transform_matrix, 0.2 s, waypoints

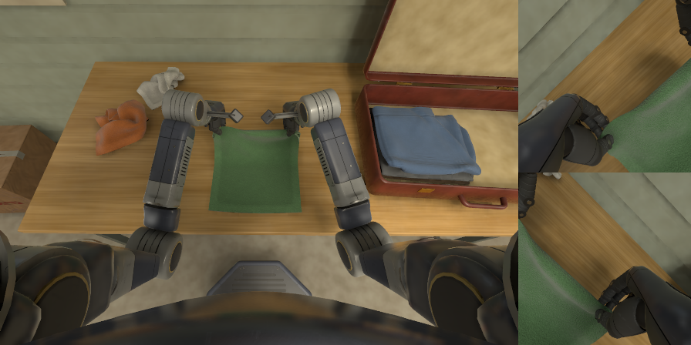R 539 -90 901, -5 0 -100, 98 17 -5, 2, tips 16 42 123, 20 58 125, 3 58 125, -12 54 122, -28 54 109. L 540 121 902, -5 -1 -100, -99 15 5, 0, tips 17 -44 121, 22 -61 125, 4 -58 124, -13 -54 122, -27 -56 109. Base. Head 0 63. Camera 97 0 1496, 45 0 -89, 0 -100 0
right matrix: -0.165 0.985 -0.053 0.539 0.986 0.165 -0.002 -0.090 0.007 -0.053 -0.999 0.901; gripper: 0.002; thumb: 0.016 0.042 0.123; index: 0.020 0.058 0.125; middle: 0.003 0.058 0.125; ring: -0.012 0.054 0.122; little: -0.028 0.054 0.109
left matrix: -0.153 -0.987 -0.052 0.540 -0.988 0.154 -0.007 0.121 0.015 0.050 -0.999 0.902; gripper: 0.000; thumb: 0.017 -0.044 0.121; index: 0.022 -0.061 0.125; middle: 0.004 -0.058 0.124; ring: -0.013 -0.054 0.122; little: -0.027 -0.056 0.109
base: 0.000 0.000 0.000
head: 0.000 1.099

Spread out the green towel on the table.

right matrix: -0.156 0.984 -0.080 0.552 0.988 0.157 -0.001 -0.090 0.012 -0.079 -0.997 0.894; gripper: 0.000; thumb: 0.019 0.067 0.111; index: 0.020 0.042 0.119; middle: 0.004 0.049 0.121; ring: -0.013 0.053 0.121
left matrix: -0.153 -0.985 -0.079 0.553 -0.988 0.154 -0.007 0.121 0.019 0.077 -0.997 0.895; thumb: 0.019 -0.064 0.111; index: 0.020 -0.045 0.119; middle: 0.005 -0.053 0.122
